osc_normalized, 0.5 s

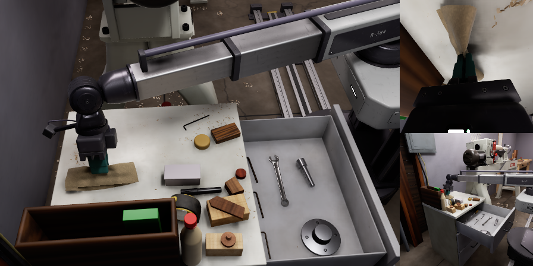R 816 303 659, 0 35 -94, 0 -94 -35, 3. Base. Camera 620 808 1383, -5 -63 -77, -100 7 0

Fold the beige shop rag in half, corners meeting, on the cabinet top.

[0.020, -0.152, -0.057, -0.439, 0.000, 0.002, 1.00, 0.000, 0.000, 0.000]
